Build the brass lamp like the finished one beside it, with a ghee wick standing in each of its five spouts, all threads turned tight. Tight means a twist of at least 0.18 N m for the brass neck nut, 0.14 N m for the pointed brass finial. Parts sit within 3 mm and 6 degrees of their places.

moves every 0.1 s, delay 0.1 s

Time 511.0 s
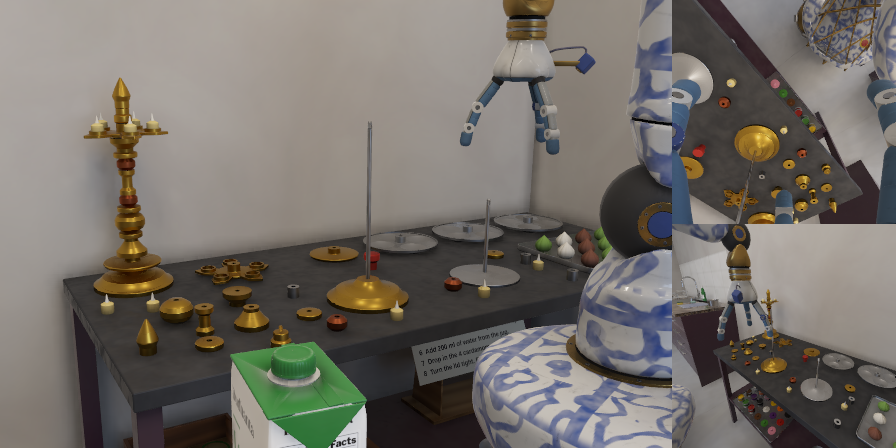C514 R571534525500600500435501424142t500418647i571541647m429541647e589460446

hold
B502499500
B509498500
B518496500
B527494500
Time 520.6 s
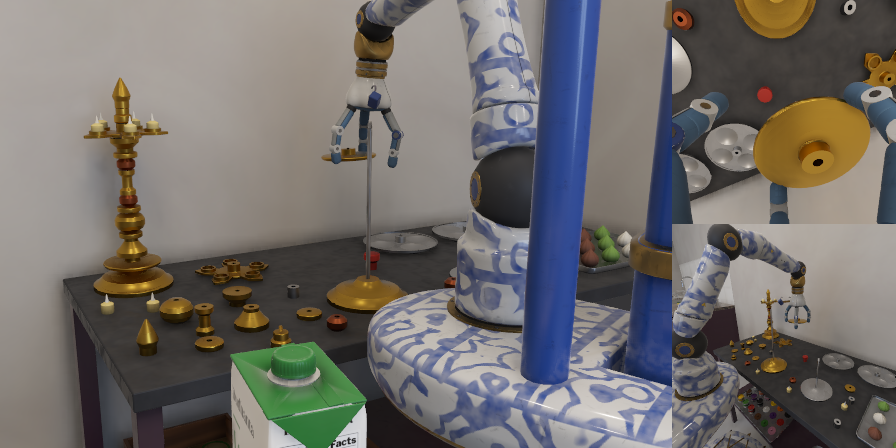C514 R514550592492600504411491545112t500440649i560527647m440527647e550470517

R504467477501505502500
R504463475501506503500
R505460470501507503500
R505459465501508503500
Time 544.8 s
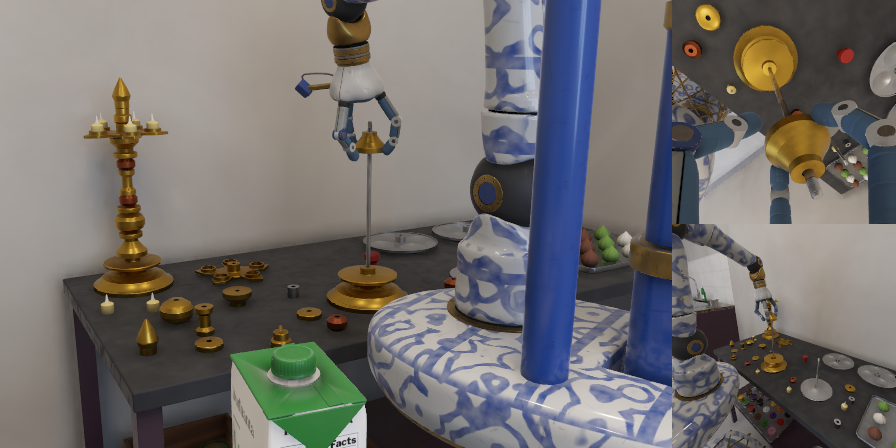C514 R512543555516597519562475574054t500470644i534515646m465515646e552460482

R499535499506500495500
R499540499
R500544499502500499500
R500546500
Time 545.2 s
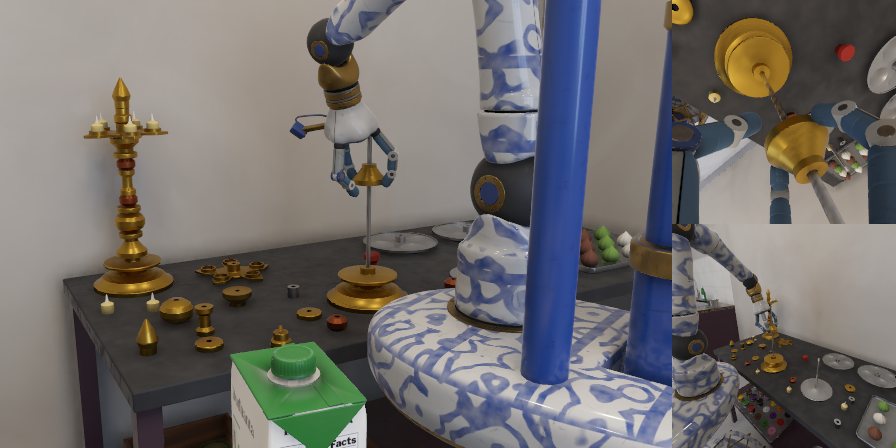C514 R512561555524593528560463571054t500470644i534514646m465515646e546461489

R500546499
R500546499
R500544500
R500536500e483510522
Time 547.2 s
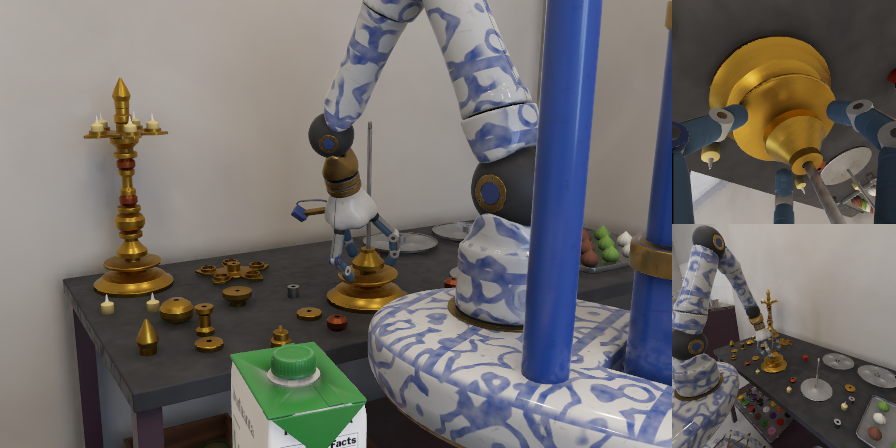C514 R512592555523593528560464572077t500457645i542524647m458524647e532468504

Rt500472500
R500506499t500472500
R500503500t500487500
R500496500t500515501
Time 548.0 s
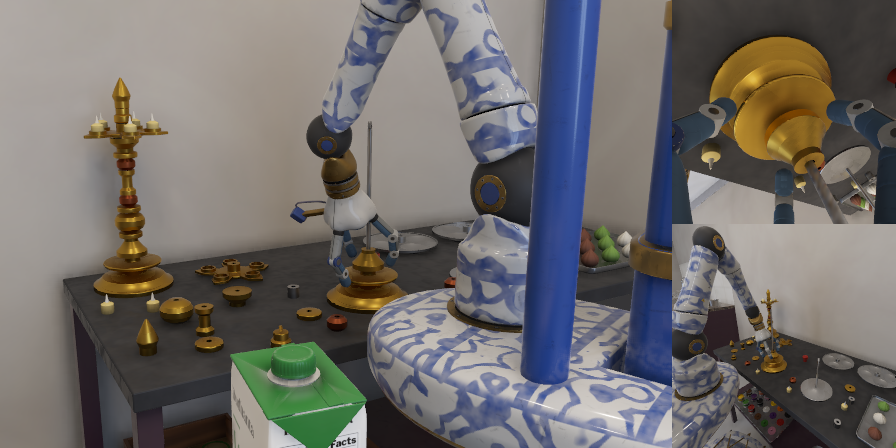C514 R512593555524593528559463571082t500449647i542524647m458524647e532468504

R500498500t500503500
Rt500502500
R500499500t500501500
hold
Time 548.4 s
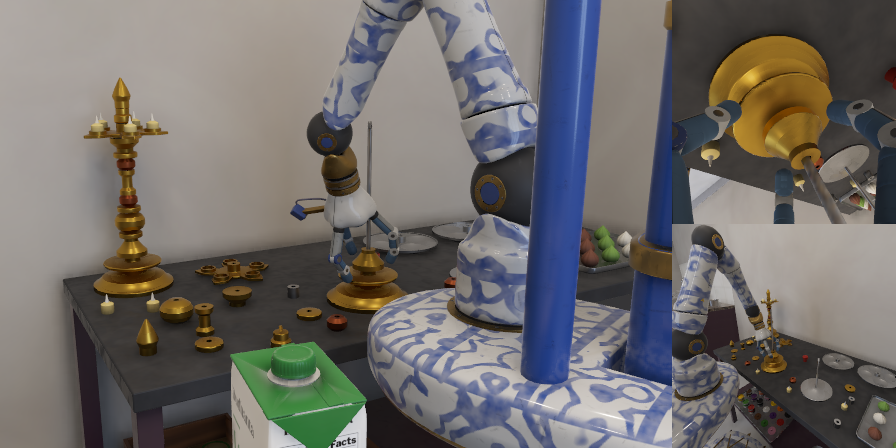C514 R512591555524593528559463571080t500452647i542524647m458524647e532468503

hold
R499491498
R496483494499499501500t500503500i498499500m502499500
R488480487496497503500t500509500i493496500m507496500
R479483479493494505500t500501500i498499500m502499500
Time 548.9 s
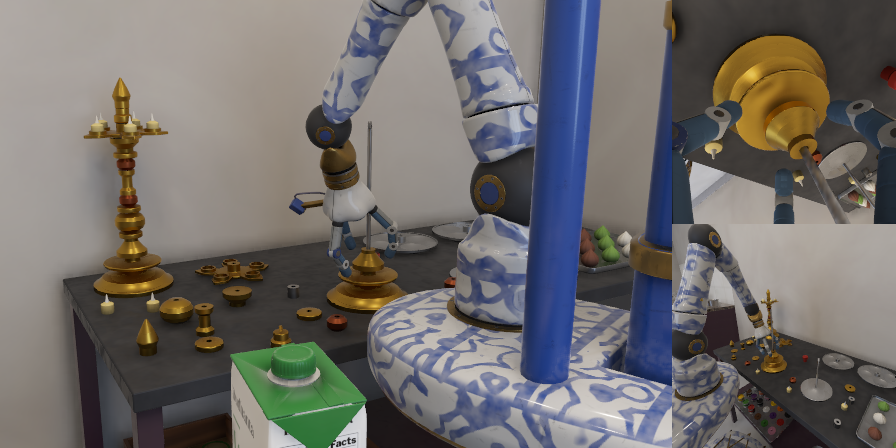C514 R511588554523593528559464572079t500453647i542524647m458524647e535466501

R470489471489491507500t500505499i493496499m507496499
R466497467486489509500t500505500i497498500m503498500
R466510468485488509500t500505500i496498500m504497500
R469521471486489508500t500502500i497498500m503498500
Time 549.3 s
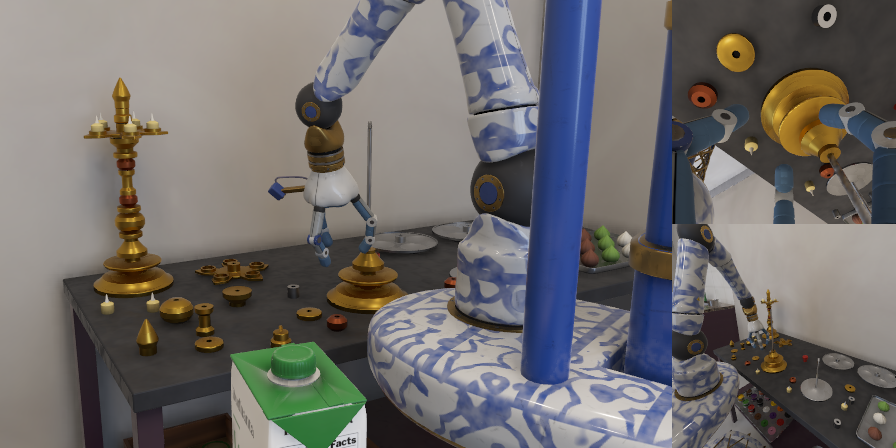C514 R499583542511598516552480583065t500460647i535520646m465520646e538464497

R477522478489492506500t500506498i490495498m509495498
R485516485492495504500t500502500i499499500m501499500
R493508492t500499501
R498503498t500497501i503502501m497502501
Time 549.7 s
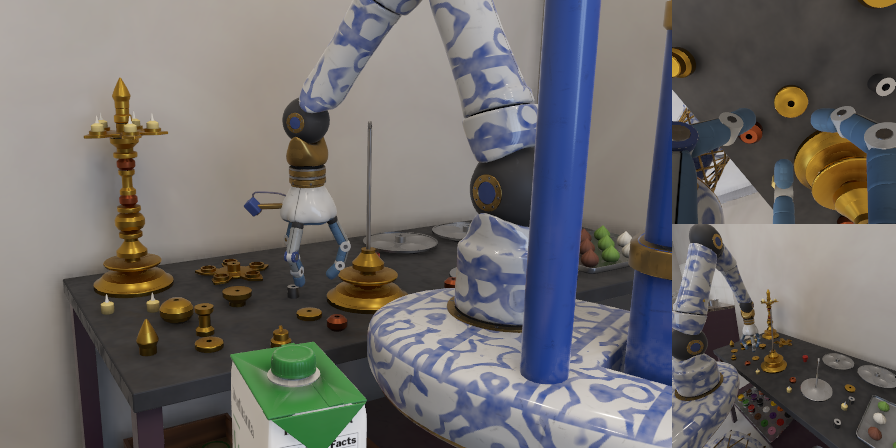C514 R488591532501600502543498590052t500465646i529517646m470517645e534467503

hold
hold
R499507500
R498515500
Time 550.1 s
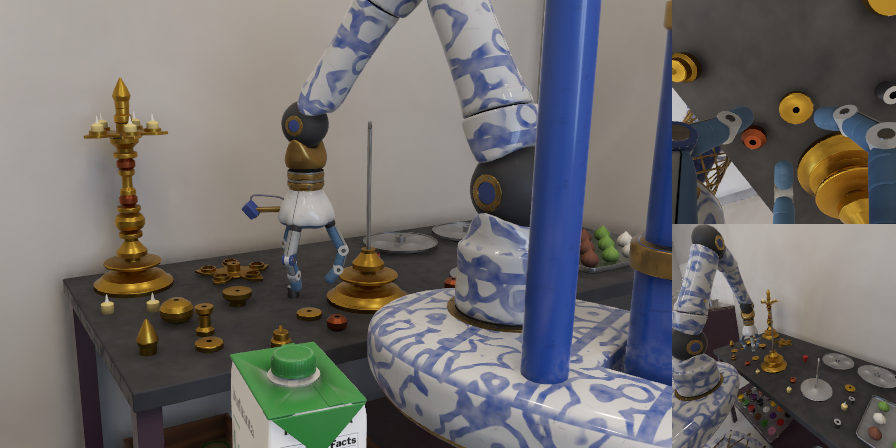C514 R488592531500600500542499591059t500462647i532519647m468519646e534468504

R498519501
R499519501
R499520500
R498520500
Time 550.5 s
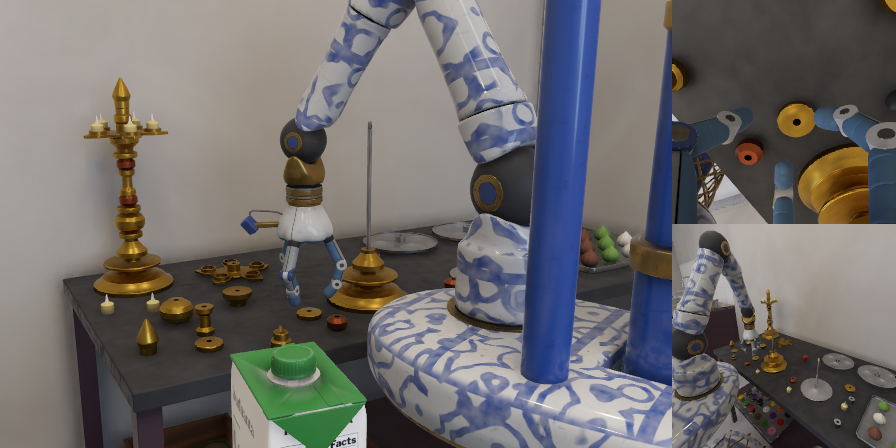C514 R487599532501600500542500591059t500462647i532519647m468519646e529471508

R499518501
R499515500t500503500i498499500m502499500
R500509500t500509500i493496500m507496500
R500504500t500507500i495497500m505497500
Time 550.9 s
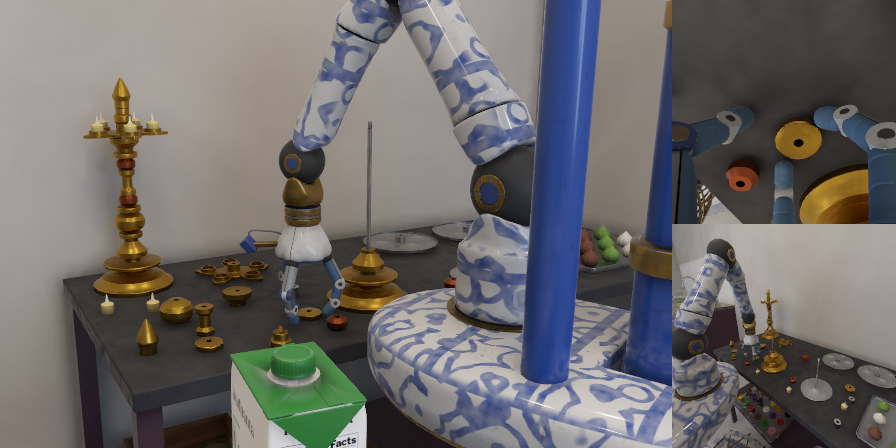C514 R486607532501600500542500591058t500463647i532519647m468518646e524475512

Rt500504499i494497499m505497499
Rt500505498i491495497m508495497
Rt500509497i487492496m512493496
R500501500t500507498
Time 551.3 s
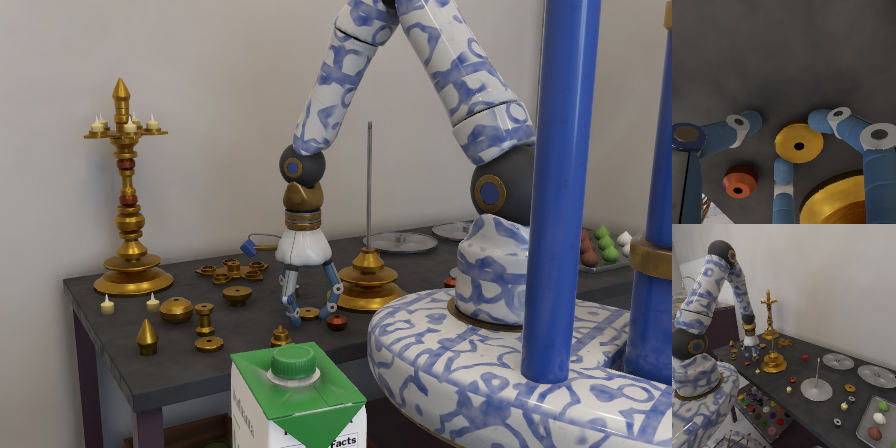C514 R486608532500600501542499591044t500471646i527515646m473515646e523475512

R500502500i489495497
hold
hold
hold
R500493499
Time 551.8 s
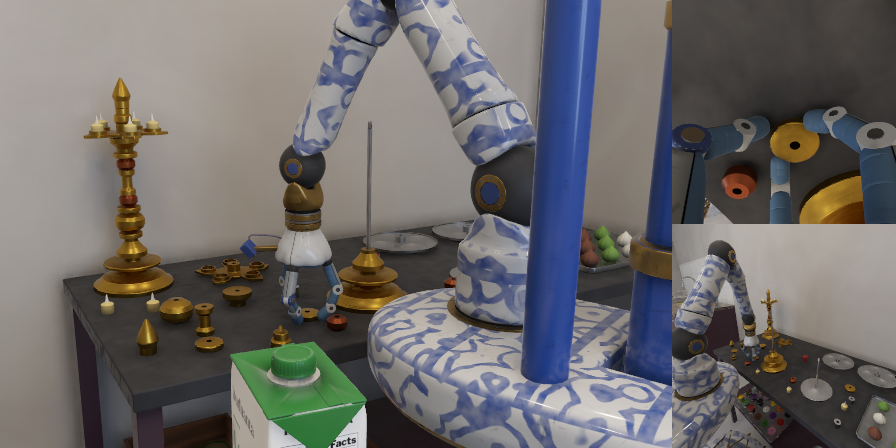C514 R486608532500600501542499591037t500478644i526512645m474511645e523475512

R500484499
R501472500e521487491
R503463502499501500500
R507457506500504500500
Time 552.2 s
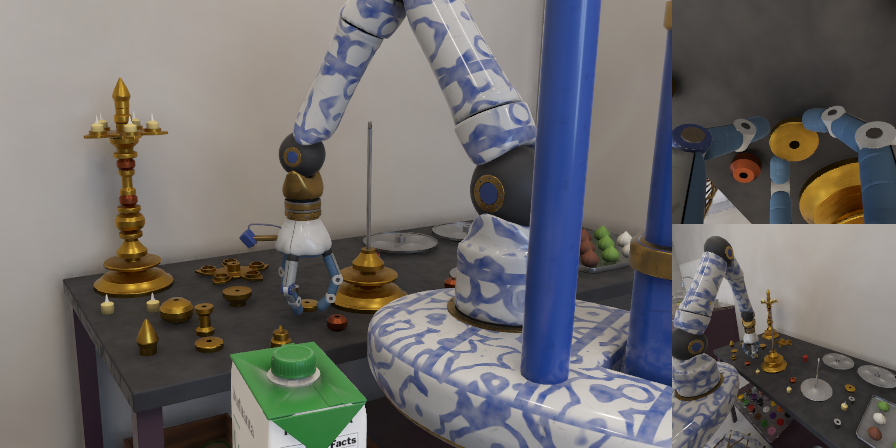C514 R486602532500600501542499591036t500478644i526511646m474511645e528472510

R509454508500506500500
R512453510500507500500
R513452511500508499500
R514452511500509499500
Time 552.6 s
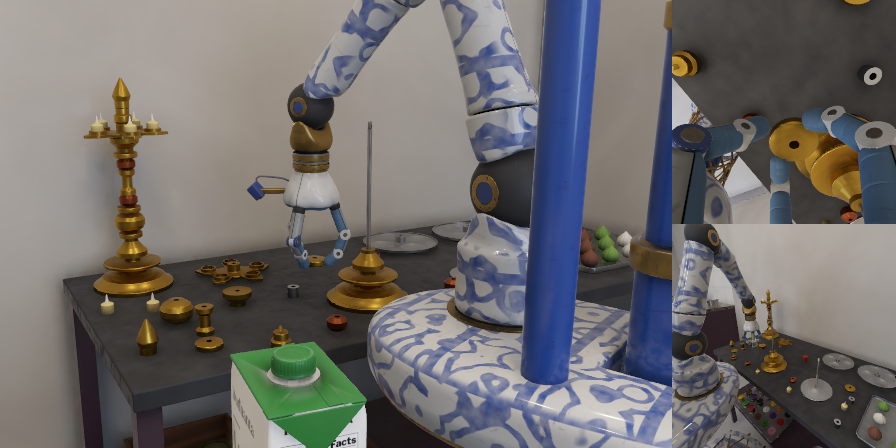C514 R490582535500600501549499587036t500478644i526511646m474511645e540465499

R513452512500509499500
R513452512500509500500
R513452512500508499500
R514452511500508499500
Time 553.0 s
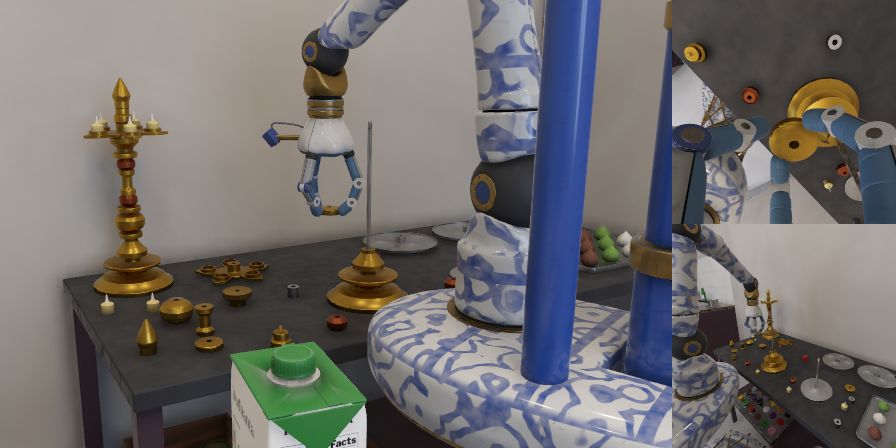C514 R496561540500600501560499580036t500478644i526511646m474511645e548461488

R514452512500509499500
R514452512500509499500
R513452511500508499500
R513453511500508499500
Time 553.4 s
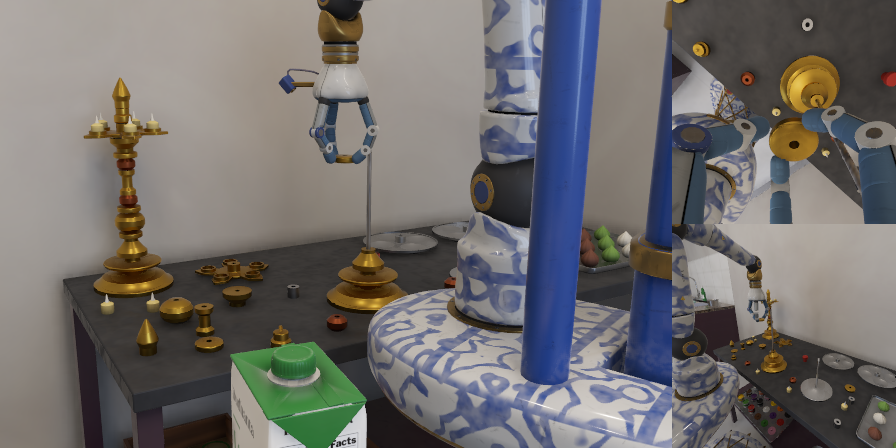C514 R503540544501600501570499571036t500478644i526511646m474511645e552460482

R513456512500508500500
R516468515500508500500
R520480517500507499500
R519491516500505499500
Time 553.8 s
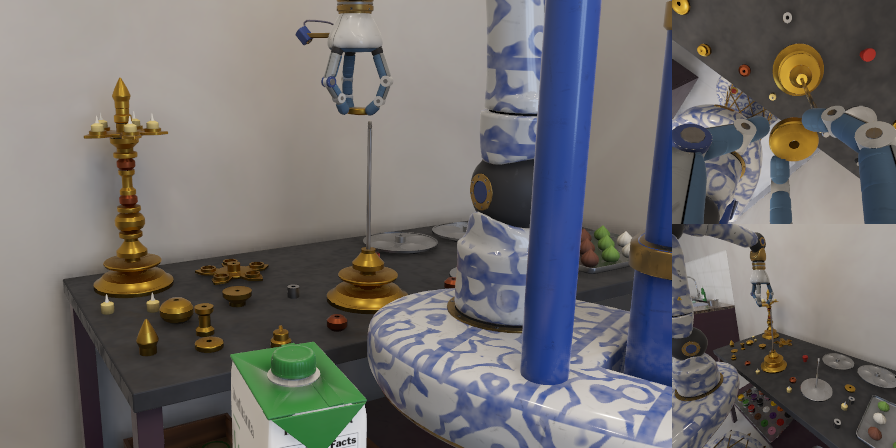C514 R509522549501600501578499562036t500478644i526511646m474511645e553460481

R515498513500504499500
R508500507
R503500502
hold
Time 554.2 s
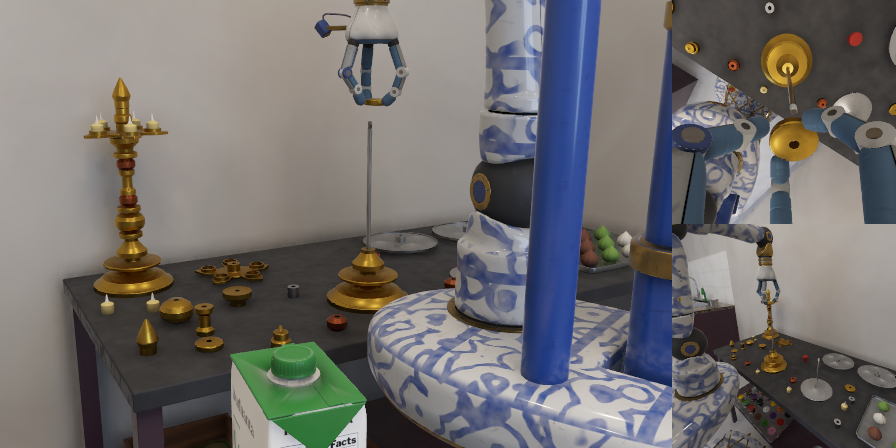C514 R515520555502600501582498557036t500478644i526511646m474511645e553460483

hold
hold
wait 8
R495506503501500499500
R491511505
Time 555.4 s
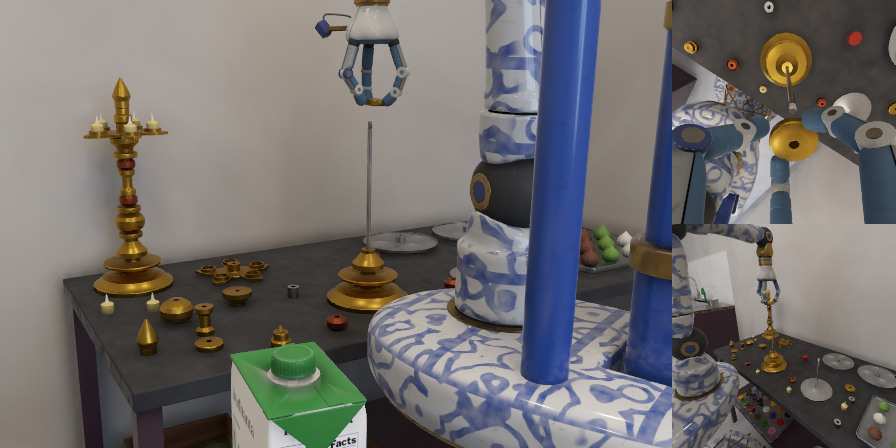C514 R516520555502600501582498558036t500478644i526511646m474511645e553460483

R492512504501500499500
R497510502501500499500
R499509501
R500509500
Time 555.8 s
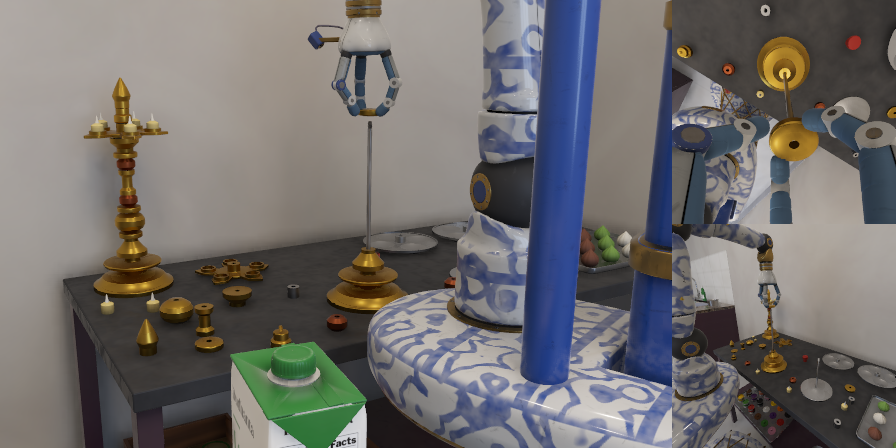C514 R513525556504600502582496558036t500478644i526511646m474511645e552460485

R500511500
R500514500501500499500
R499518500503500495500
R499520499506500492500
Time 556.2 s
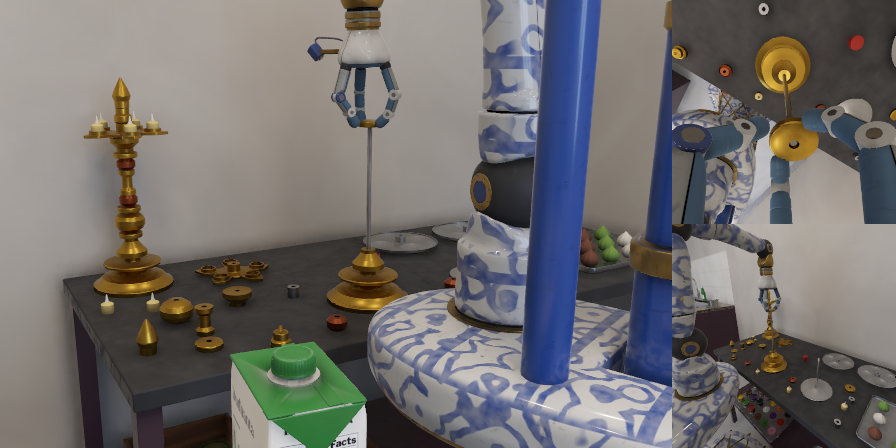C514 R513530556504600503582495557036t500478644i526511646m474510645e552460485

R498524498508500490500
R499526498509500488500
R498527499509500488500
R499527499509500489500
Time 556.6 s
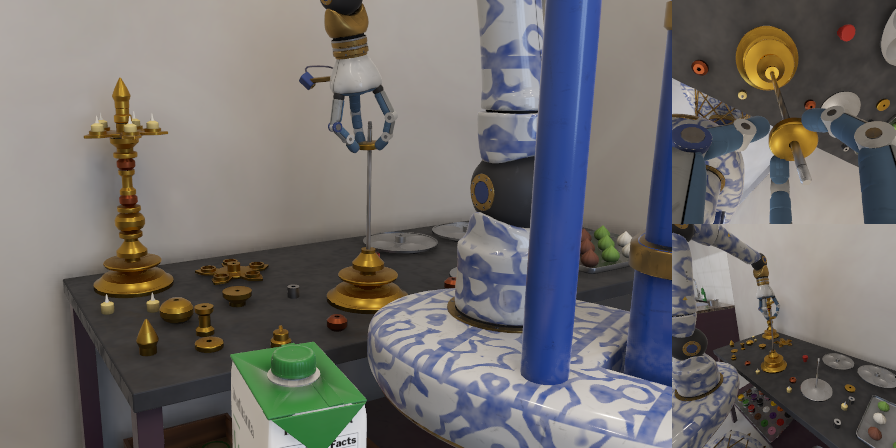C514 R513541556519597513580477556036t500478644i526511646m474510645e550461486

R499532499507500491500
R499537499504500494500
R499542500
R500545500
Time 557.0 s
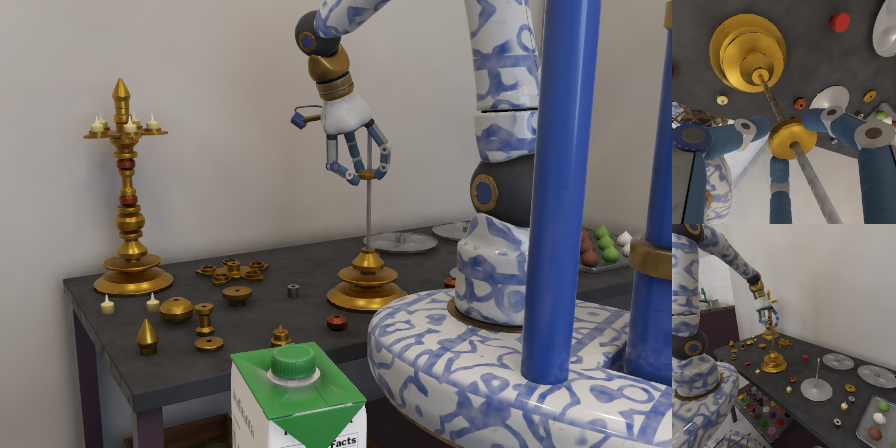C514 R512555556532592522575461553036t500478644i526510646m474510645e545462491

R500546500e488507523
R500545500e488509524
R500537500
R499528499
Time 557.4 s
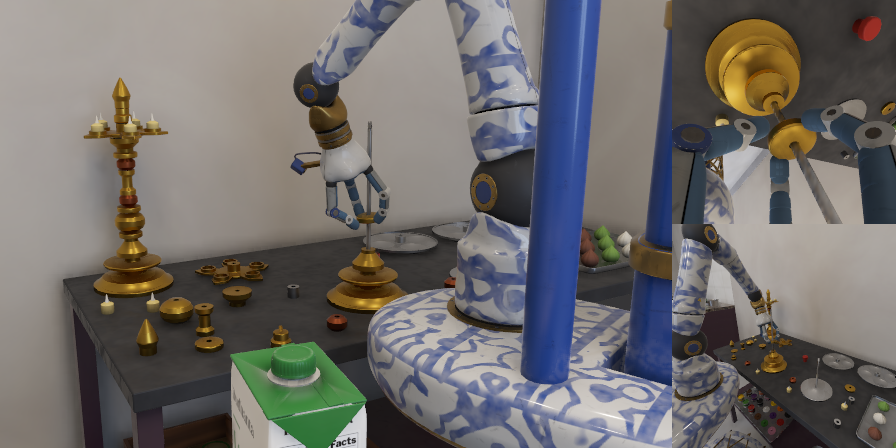C514 R512575556533592522575461553036t500478644i526510646m474510645e539465501

R500519500
R500513500i490498497m510498497
R500506500t500496501i494500498m506500498
R500502500t500490502i501505500m499504500
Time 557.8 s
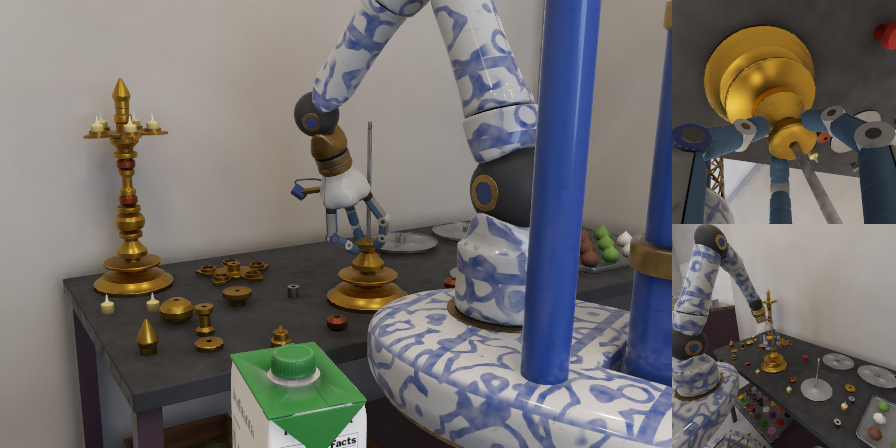C514 R512584556533592522575461553036t500478644i526511646m474510645e536468506

Rt500486502i506507501m494507501
Rt500489502i507508501m494508501
Rm495507501
Ri503502500m498503500
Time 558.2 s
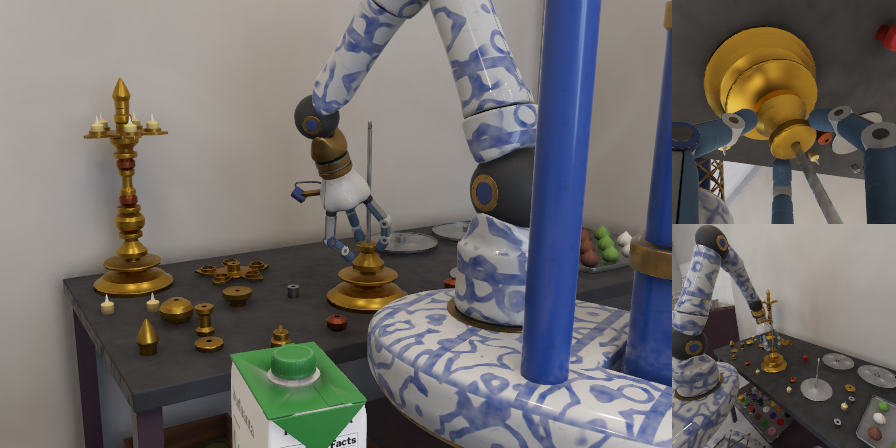C514 R512585556532592522575461553054t500465646i530517646m469516646e535468507

hold
hold
hold
R498491498
R494484495500499500500t500497500i502501500m498501500
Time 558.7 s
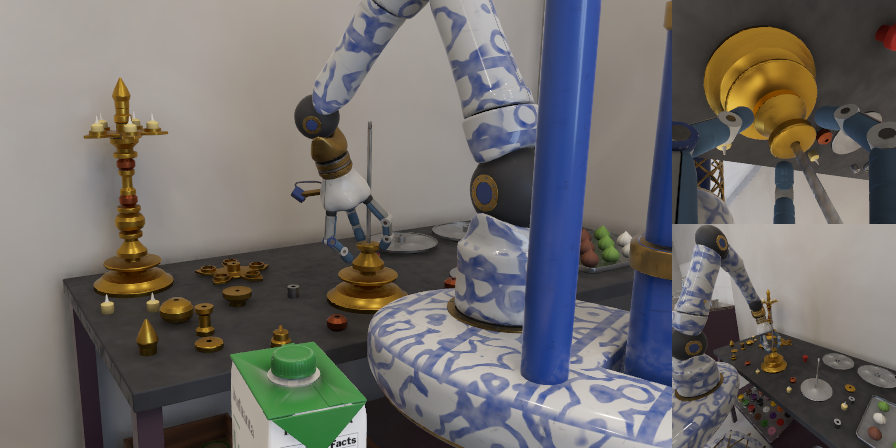C514 R512585556532592522575461553059t500463647i533519646m467519646e536468507

R486486486500495501500t500491500i507504500m493504500
R477494476498491502500
R466499466497487503500
R455502462496484504500
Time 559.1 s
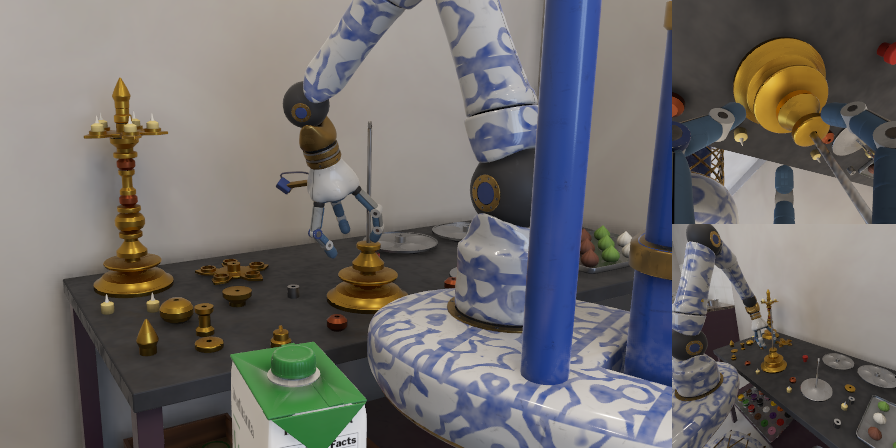C514 R502580546527593524569464563074t500454647i539522646m461523646e536466500

R445505466495483504500
R439508474495482504500e477511513
R435510481494482504500
R434510484494482504500
